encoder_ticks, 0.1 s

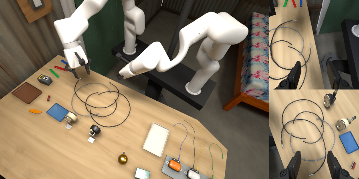R joints -6 15 9 100 30 57 -89, 643 -220 991, 16 46 -87, 97 -24 5, 60. L joints 39 8 -9 112 45 53 -83, 484 -46 994, -7 -60 -79, -100 -1 9, 60. Camera 923 318 1637, -49 -30 -82, -62 78 9
1984,2219,2146,3187,2384,2698,1038,60,2496,2133,1948,3320,2564,2655,1109,60

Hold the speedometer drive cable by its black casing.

2017,2366,2141,3029,2306,2723,1070,60,2513,2208,1973,3297,2593,2578,1084,60
